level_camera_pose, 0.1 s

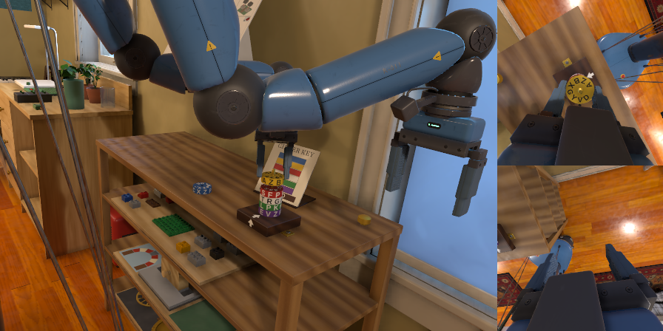R 284 193 523, 0 100 0, 63 0 -78, 94. L 78 276 810, 0 94 -35, -100 0 1, 51. Base. Camera 399, 2 31 95, 100 -8 0
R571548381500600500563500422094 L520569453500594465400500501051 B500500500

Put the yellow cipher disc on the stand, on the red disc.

L520572453500594466400500501041
